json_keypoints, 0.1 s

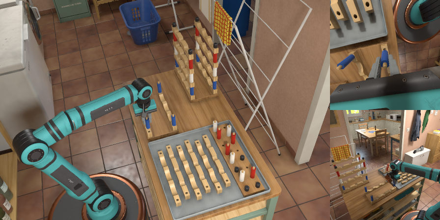R 353 233 976, 0 0 -100, -95 -33 0, 21. Base. Camera 610 -987 2300, -9 70 -71, 100 4 -8
{"arm": {"points": [353.6, 232.8, 1096.0, 372.6, 239.8, 976.0, 334.2, 226.5, 976.0]}, "base": [0.0, 0.0, 0.000]}

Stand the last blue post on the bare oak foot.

{"arm": {"points": [354.6, 232.4, 1088.5, 364.1, 236.1, 968.6, 345.1, 229.5, 968.5]}}
